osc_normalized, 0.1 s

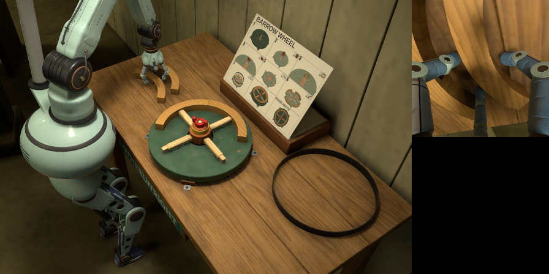R 368 181 22, 0 0 -100, -67 74 0, 62, tips 0 -39 147, 34 19 147, -34 20 146. Base. Camera -242 -1194 1207, 37 58 -73, 84 -54 0

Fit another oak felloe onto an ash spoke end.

[-0.001, 0.004, -0.004, 0.000, 0.000, 0.000, 0.14, 0.000, 0.016, 0.000, -0.010, -0.009, 0.000, 0.013, -0.006, 0.000, 0.000, 0.000, 0.000]
